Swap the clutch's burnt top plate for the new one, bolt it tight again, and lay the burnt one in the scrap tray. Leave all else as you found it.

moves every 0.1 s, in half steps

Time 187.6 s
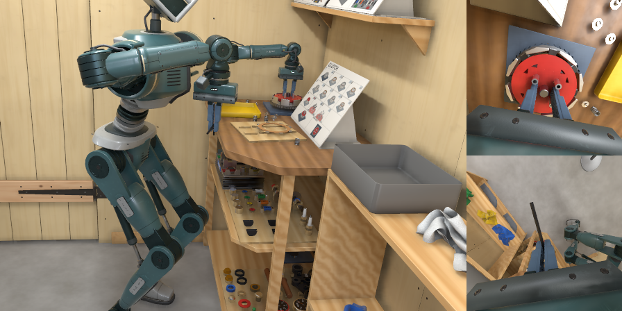C521 R494595542500600500402500518004e425555522 L577621782500600500401500488025e503575772

hold
hold
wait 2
L500498500
L500488500
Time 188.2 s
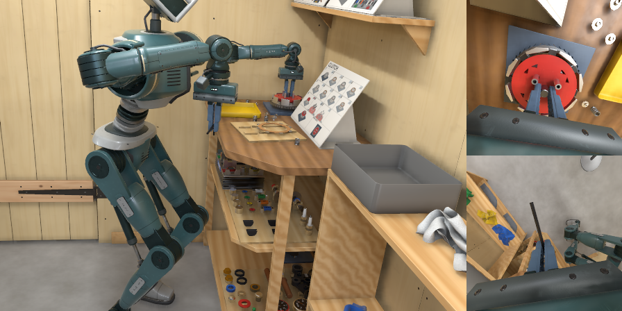C521 R494595542500600500402500518004e425555522 L577621782500600500401500488015e503575772

L500474500
L500462500
L500456500
L500462500
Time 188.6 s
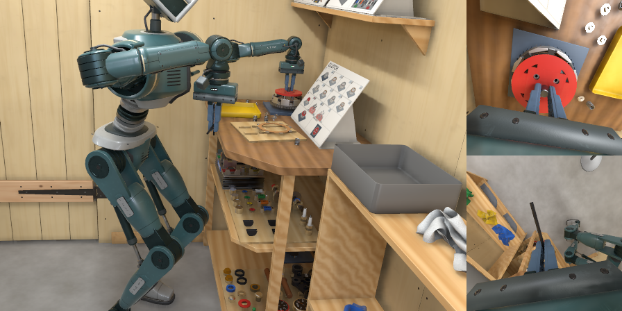C521 R494595542500600500402500518004e425555522 L577614782500600500401500488015e504574771

L500470500
L500484500
hold
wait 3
L501498498
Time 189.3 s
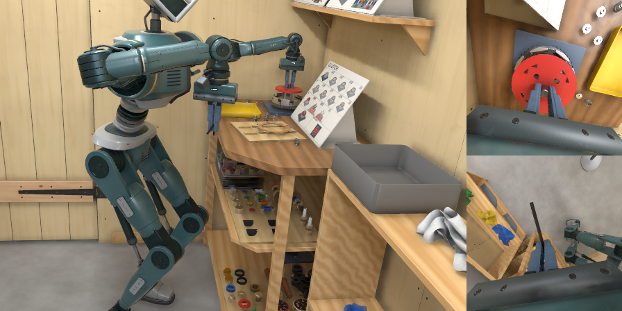C521 R494595542500600500402500518004e425555522 L577611782500600500401500488015e504573771

hold
L501498498
hold
hold
L500486500
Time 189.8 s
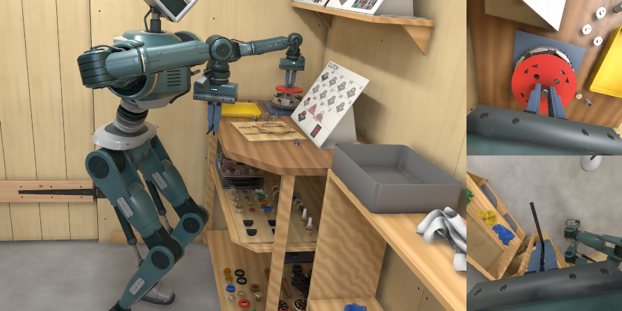C521 R494595542500600500402500518004e425555522 L577611782500600500401500488015e504573771

L498472495
L494470474500504500500
L487480447500508500500e485494511
L479494420500512500500e476496516
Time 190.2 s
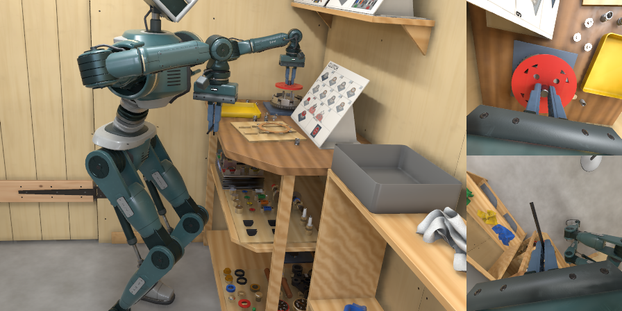C521 R494595542500600500402500518004e425555522 L576606776500600500400500491015e503572771

L474506400500516500500e476498516
L470512386499518502500
L468514378499518502500
L470514375497520501500
